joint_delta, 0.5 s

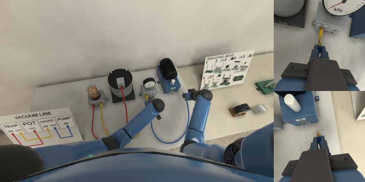R joints 28 4 91 18 -73 -39, 524 -374 89, 47 9 -88, 17 -99 0, 14. L joints -50 14 78 -26 -77 62, 477 -104 89, 49 8 -87, 17 -99 0, 14. Torso joints 838. Base. Camera 98 -3 897, 51 -2 -86, -3 -100 0

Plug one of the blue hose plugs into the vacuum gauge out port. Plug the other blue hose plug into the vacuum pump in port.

R452488489481538547486 L489564397497527527486 B500500500
